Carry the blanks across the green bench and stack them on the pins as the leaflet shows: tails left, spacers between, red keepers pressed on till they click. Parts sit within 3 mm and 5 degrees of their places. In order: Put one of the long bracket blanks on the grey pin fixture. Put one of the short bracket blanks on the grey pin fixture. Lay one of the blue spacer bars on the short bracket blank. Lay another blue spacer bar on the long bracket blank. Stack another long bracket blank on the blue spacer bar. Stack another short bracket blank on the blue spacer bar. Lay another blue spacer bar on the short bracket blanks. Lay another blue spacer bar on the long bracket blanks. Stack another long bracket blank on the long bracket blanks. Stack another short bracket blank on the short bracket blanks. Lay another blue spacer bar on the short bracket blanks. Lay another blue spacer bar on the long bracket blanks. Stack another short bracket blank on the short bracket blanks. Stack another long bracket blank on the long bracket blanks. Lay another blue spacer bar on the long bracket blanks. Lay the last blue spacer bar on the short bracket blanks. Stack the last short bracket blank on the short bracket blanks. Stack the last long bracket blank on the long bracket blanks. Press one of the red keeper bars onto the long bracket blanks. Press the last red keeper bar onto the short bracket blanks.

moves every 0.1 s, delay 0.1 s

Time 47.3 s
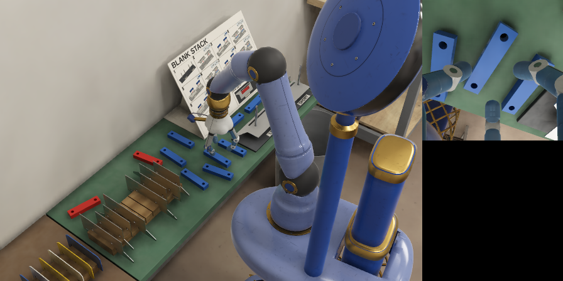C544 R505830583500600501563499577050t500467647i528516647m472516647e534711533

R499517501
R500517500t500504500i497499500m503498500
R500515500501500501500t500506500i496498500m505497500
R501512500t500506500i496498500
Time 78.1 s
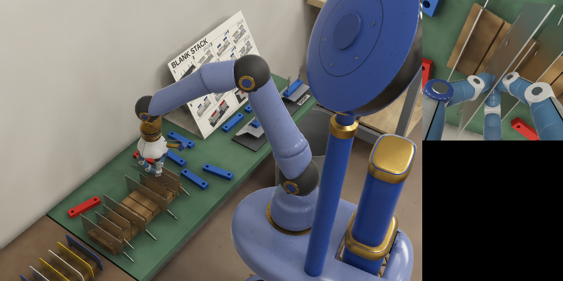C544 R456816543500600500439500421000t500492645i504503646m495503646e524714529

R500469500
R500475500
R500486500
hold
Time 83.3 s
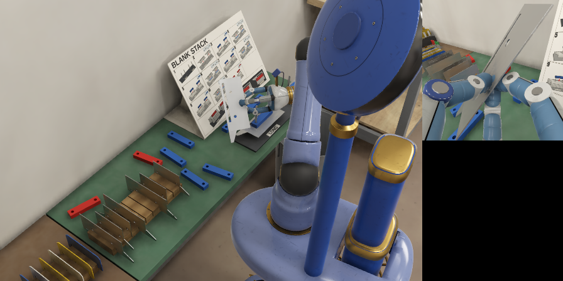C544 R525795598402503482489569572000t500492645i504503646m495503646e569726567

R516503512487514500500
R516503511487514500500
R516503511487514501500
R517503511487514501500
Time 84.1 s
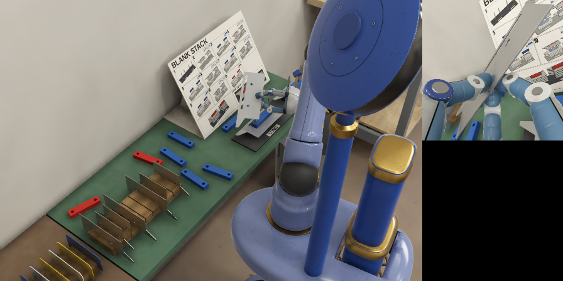C544 R539798609403503523512591539000t500492645i504503646m495503646e575725565

R515504511487513501500
R515504511487514501500
R514507510487515501500
R513510508487514501500
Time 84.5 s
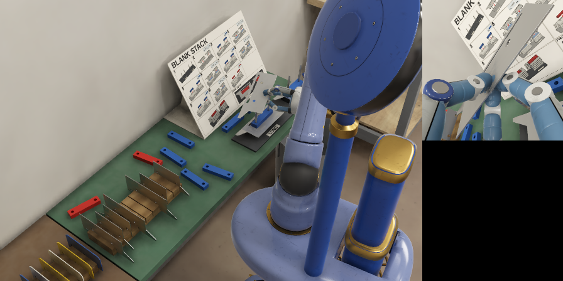C544 R546800614409508542516597517000t500492645i504503646m495503646e576724563

R509514506487513500500
R505516504488513500500
R502514501491511500500
R501510499494507500500
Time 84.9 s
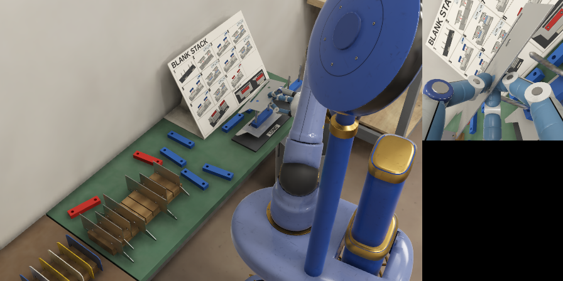C544 R550807617420516558516599494000t500492645i504503646m495503646e575723562

R500505499496504500500
hold
R500499500500500500500
R500499500
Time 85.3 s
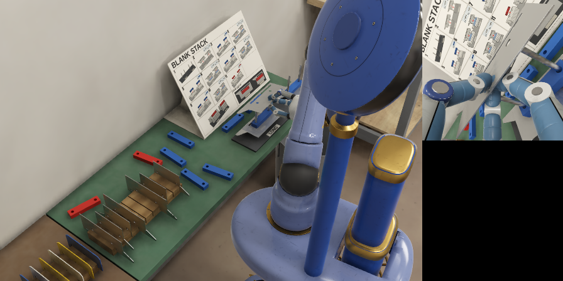C544 R550808617422518560516598490000t500492645i504503646m495503646e574722562

R500500500
R499505501501500500500
R499510501502500501500
R499512501
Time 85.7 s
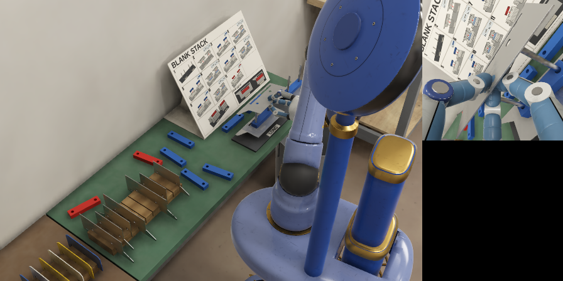C544 R550810618422518560516598492000t500492645i504503646m495503646e575723563

R499512500
R499517500
R500524500
R500530500
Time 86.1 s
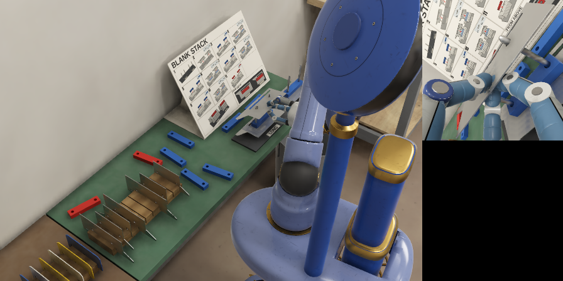C544 R550817618422516560515599492000t500492645i504503646m495503646e577728568

R500531499
R500524499
R500516500
R500508499
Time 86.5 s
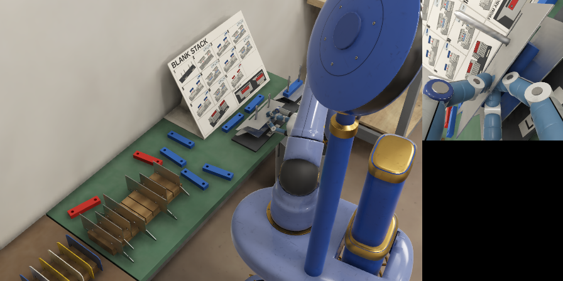C544 R550829618422516560515599492000t500492645i504503646m495503646e580739577

hold
hold
hold
R500500500t500513492i481489486m518490487
R500501500t500499500i499500500m501500500
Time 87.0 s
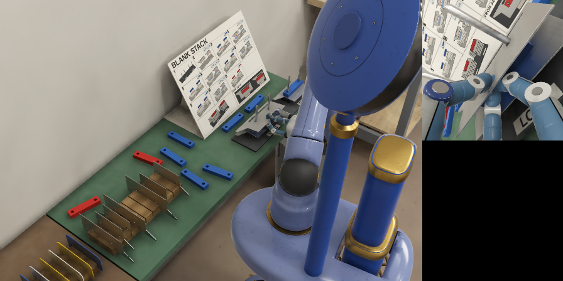C544 R550830618422517560515599492000t500492645i504503646m495503646e581741578

Ri501500500m499500500
Rt500499500i501500500m499501500
Rt500499499i501500499m499500499
Rt500498499i502501499m498501499
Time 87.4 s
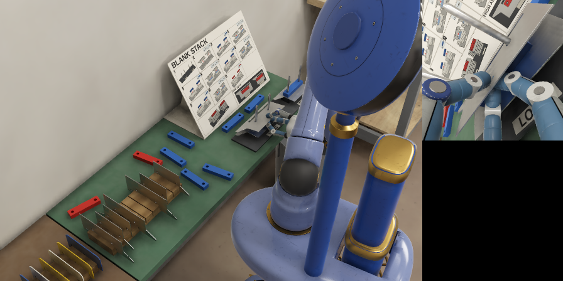C544 R550830618422517560515599492002t500489646i506505647m492505647e581741578

Rt500494500i508504499m495503500
Rt500493501i509504500m494503501
Rt500496501i509504500
R502500499t500500501m495502501
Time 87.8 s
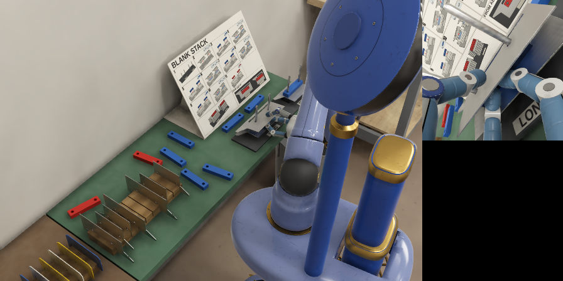C544 R550830618422516560515599492015t500482646i514508646m488507646e581741578

R509500493i504502501m496502501
R516497487500499500500i502502501m497502500
R518481487498494499500i499500501
R513463490497489498500i497499500
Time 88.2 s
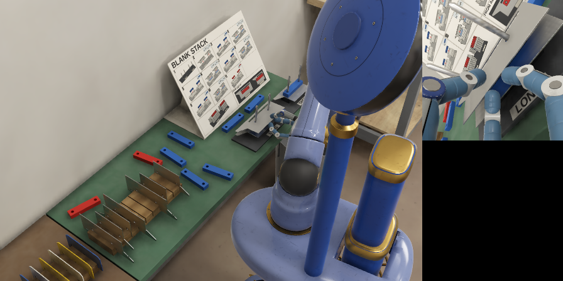C544 R555829614421517559515598492020t500484647i517510646m484509647e583741577

R500453491496485497500m501500500
R487451491496483497500m501499500
R472459488496483496500
R460470485496482496500m501499500
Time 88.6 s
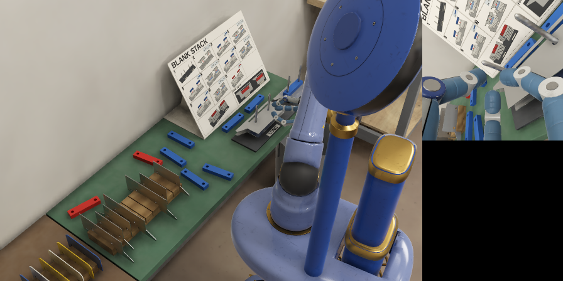C544 R553810609411524540522597490018t500484647i515509646m485509647e577725565

R452481482495482495500
R449489481495483493500
R449492479496484493500
R450493478496484493500
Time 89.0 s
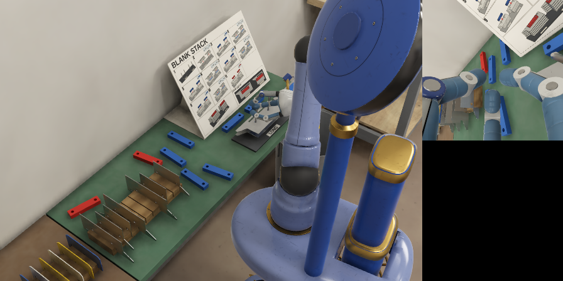C544 R531803600407535514534594491017t500484647i515509646m485508647e566716554

R451493477497484491500
R451493476497485490500
R451494474497485490500
R452495472498485490500
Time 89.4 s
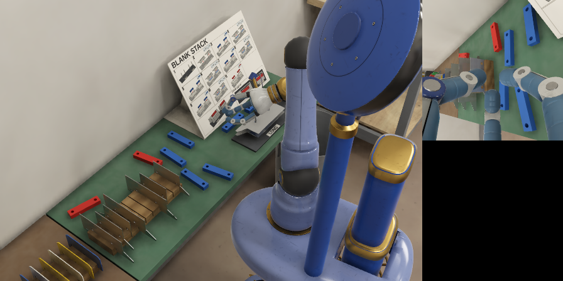C544 R510800589412547491548588495017t500484647i515509646m486508647e557710543

R453495471499486489500
R454495470499487489500
R454495469500487488500
R454496467501487488500
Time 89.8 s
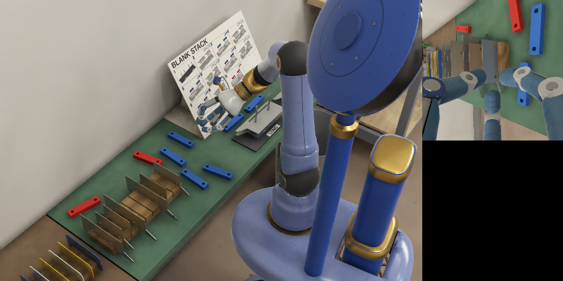C544 R490799575425560473562579505017t500484647i515509646m486508647e552708535

R456496465502487488500
R457497465502487488500
R457498464503488488500
R458499462505488488500
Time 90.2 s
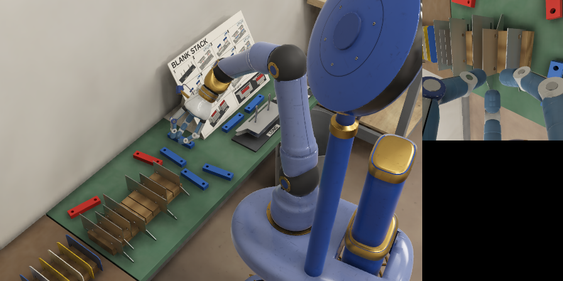C544 R471798560445574462573565521017t500484647i515509646m486508647e547707530

R460499460506489488500
R460499459506489488500
R461499458507489488500
R462500457508489489500
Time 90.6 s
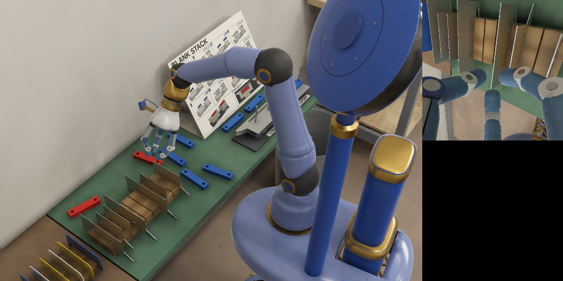C544 R454798542467586461579548539017t500484647i514509646m486508647e538709528

R464501456509489490500
R465502455510490490500
R466502454511490491500
R467504454512489493500
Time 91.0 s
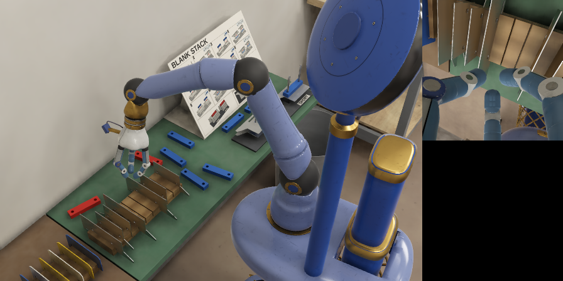C544 R439799523488595470577528557017t500484647i514508646m486508647e523713526

R469509455513489495500
R472518457513490496500
R480530468513490497500e470522480
R489539481512490500500e479518484
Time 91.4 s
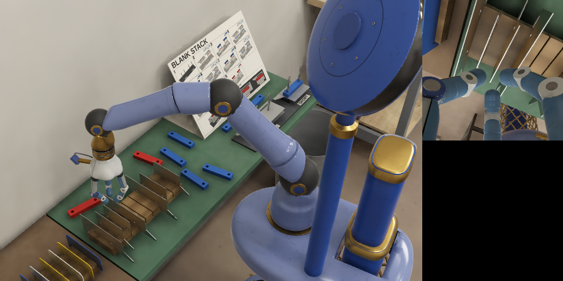C544 R426805504499599488568509573017t500484647i514508646m486508647e507723516

R496534492509492501500e489511489
R500523498506495501500
R501511501
hold
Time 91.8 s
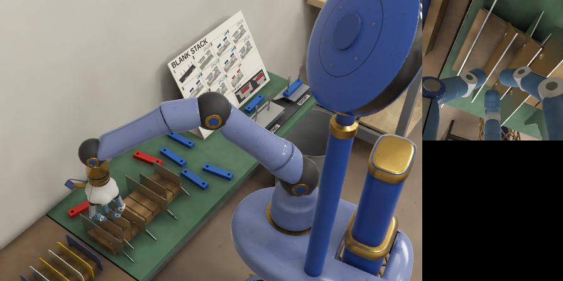C544 R424818501500600500561500580017t500484647i514508646m486508647e500729511

hold
R500500500
R500501500
R500508500500499500500
R500514500t500503500i498499500m503499500
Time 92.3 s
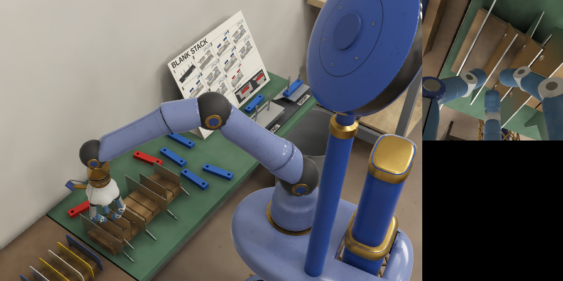C544 R424818501500600500561500580017t500484647i514508646m486508647e500729511

R500516500t500505500i496498500m504498500
R500514500t500505500m505498500
R501508500t500505500i496498500m505497500
Rt500505500i496497500m505497500
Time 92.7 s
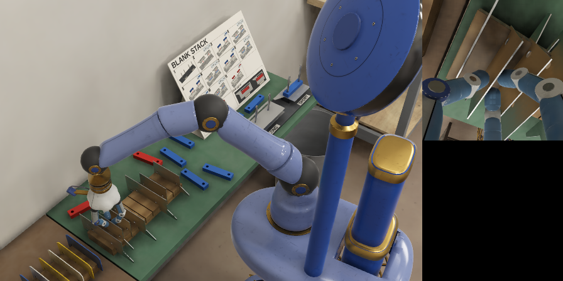C544 R424824501500600500560500580010t500488647i512507646m489507647e498731511

R500500500t500505500i496497500m505497500
Rt500500499i496497500m500499500
Rt500499499i495497500
Rt500503499i498498499m503497498
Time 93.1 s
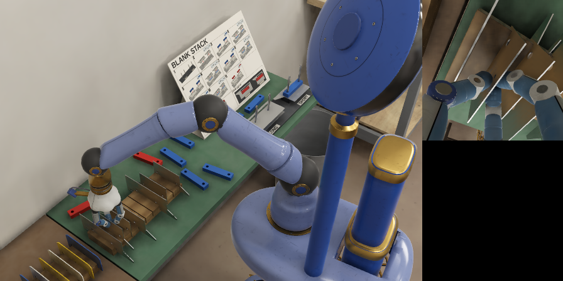C544 R424825501500600500560500580003t500490647i508505647m492505648e498731511

Rt500515494i486491490m517490490
Rt500525485i475485477m529483477
Rt500530478i468480467m534480467
Ri469481469
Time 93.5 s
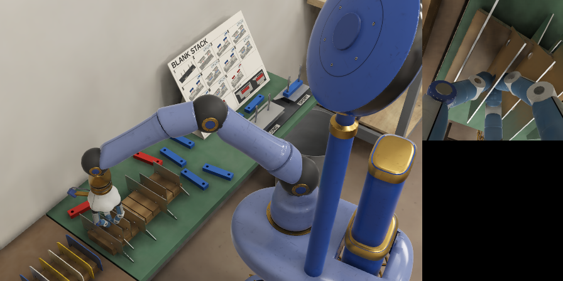C544 R424825501500600500560500580000t500492647i506504646m495504646e498731511

R500498500t500528480
R500492500
R500485500
R501479500
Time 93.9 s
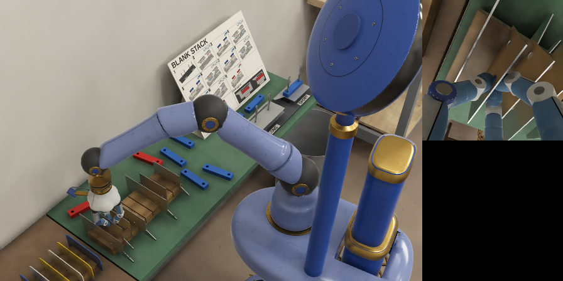C544 R424824501500600500560500580000t500493646i505504646m495504646e498730511

R500475500
R500470500
R500467500
R500469500
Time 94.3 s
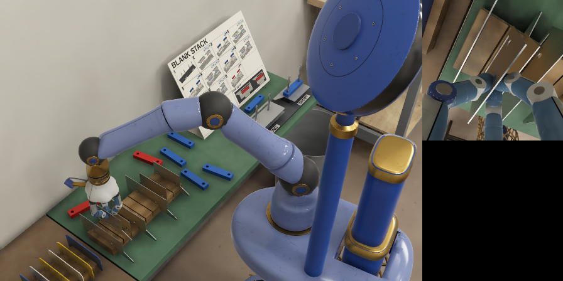C544 R424813501499600500560500580000t500493646i505504646m495504646e501727510

R500476500
R500486500
hold
hold
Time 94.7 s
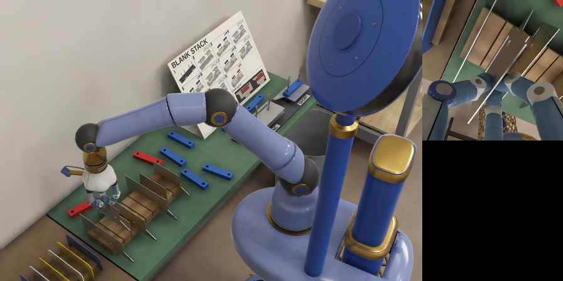C544 R424803501499600500560500580000t500493646i505504646m495504646e504725510

hold
R500488501497502499500
R502475503494504498500
R510467512491507497500
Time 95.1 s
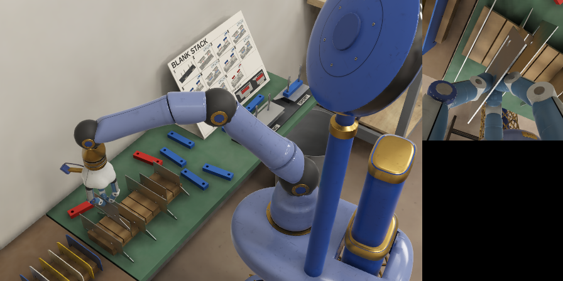C544 R424799501500600497562502579000t500493646i505504646m495504646e504725511

R520467522489509497500
R530478532487510498500
R537491538486510498500
R539498541486510500500
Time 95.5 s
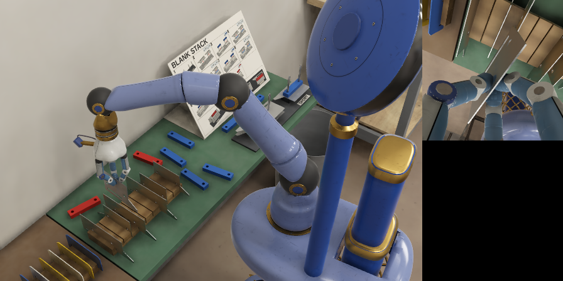C544 R437789513502597478573514567000t500493646i505504646m495504646e515717520

R540499542487510501500
R541500541488511503500
R541501541488511504500
R542501541489511505500
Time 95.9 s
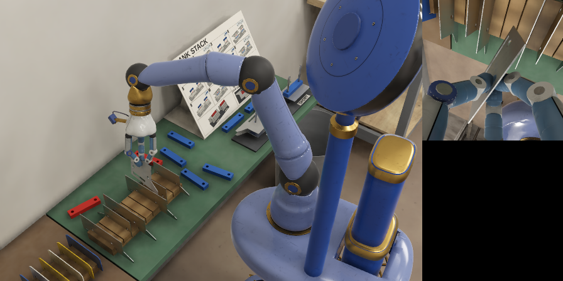C544 R451789528494592462580527553000t500493646i505504646m495504646e527712525

R541501540489511506500
R541501540490511507500
R540502540492511508500
R541502539493511509500
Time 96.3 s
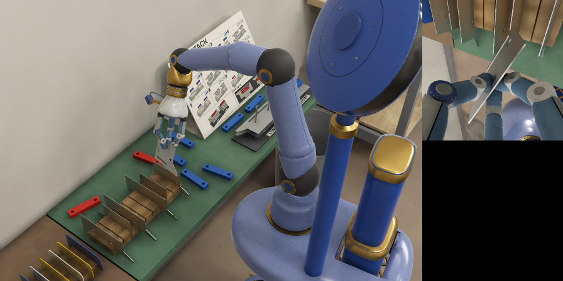C544 R469789546477584451584543534000t500493646i505504646m495504646e539708528

R541502539494512509500
R540502539494512509500
R540502539495512510500
R540503539497512510500
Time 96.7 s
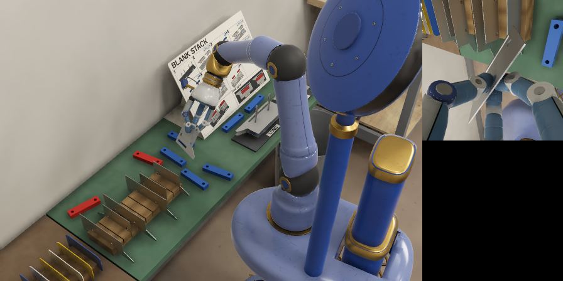C544 R485790563456574449580558514000t500493646i505504646m495504646e546707530

R541503538498512510500
R540503538499512510500
R540504538499512510500
R540504538500513510500
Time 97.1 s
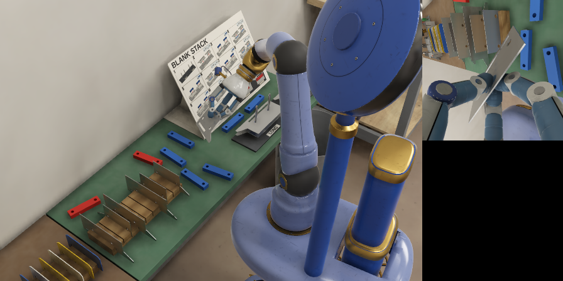C544 R505791582434563459570572496000t500493646i505504646m495504646e551709540

R540504538501513510500
R540504537502513510500
R540504537503513509500
R540504537503514509500
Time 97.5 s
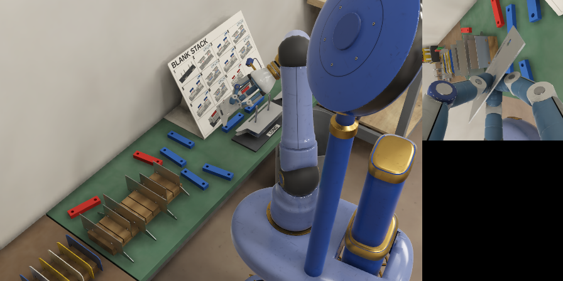C544 R522792599419552475557581486000t500493646i505504646m495504646e556714551

R539505537503514509500
R539505537504514509500
R539505537505514508500e523515522
R539505537506515507500
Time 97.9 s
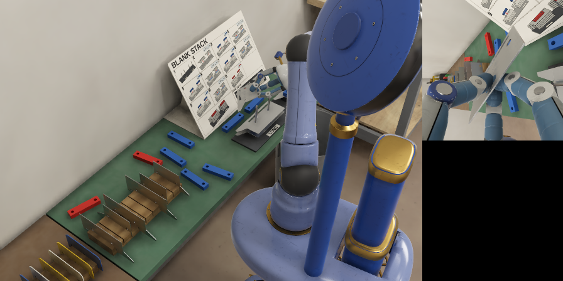C544 R539794616409542495542589481000t500493646i505504646m495504646e564721562

R538505537506515507500
R538506537506515507500
R538506537506515507500
R538506536507515506500
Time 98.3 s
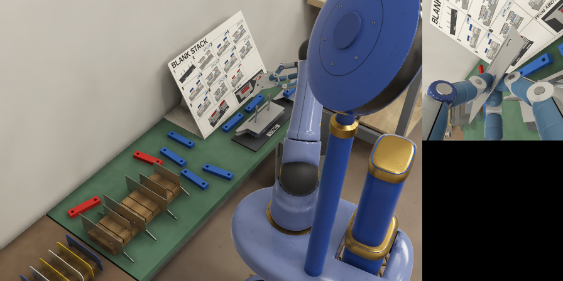C544 R556796633407532518528594481000t500493646i505504646m495504646e574729570

R538506537507515504500
R538505537507516503500
R536506537507516504500
R534511535508516504500
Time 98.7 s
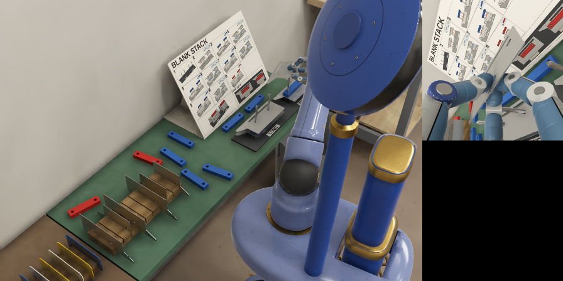C544 R573799650412523541519597486000t500493646i505504646m495504646e583738575

R530517531507515503500
R518521519505512502500
R507521508504509502500
R500513502
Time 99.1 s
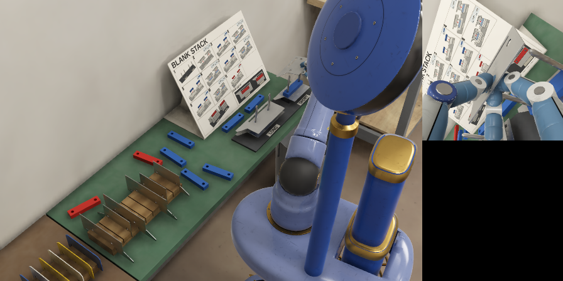C544 R582807659419516557514599491000t500493646i505504646m495504646e589746578

R499504500501502500500
R499500500
hold
hold
hold
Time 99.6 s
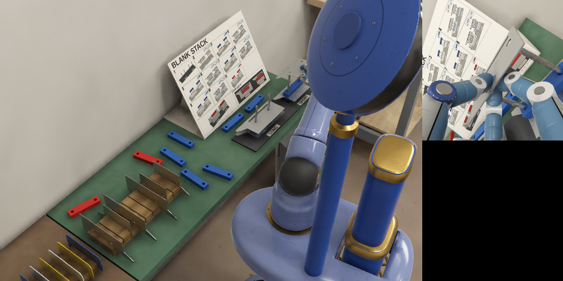C544 R582808659420515559513599492000t500493646i505504646m496504646e589746579

R499499500
hold
R499499500
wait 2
R500505500499500502500
R500510500498500504500
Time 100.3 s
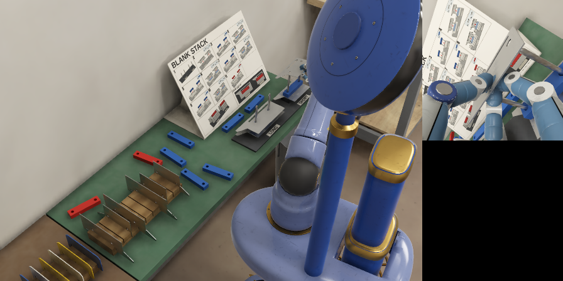C544 R582808660420515559513599492000t500493646i505504646m496504646e589746578

R500512500
R500513500
R500517499
R500524499e501518509
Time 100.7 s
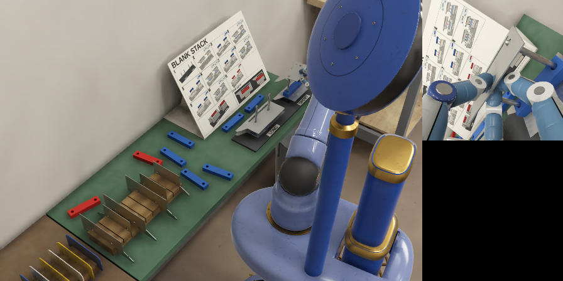C544 R582814660420514558510599490000t500493646i505504646m496504646e590750580

R499529500e502522510
R499531500
R500525500
R500518500
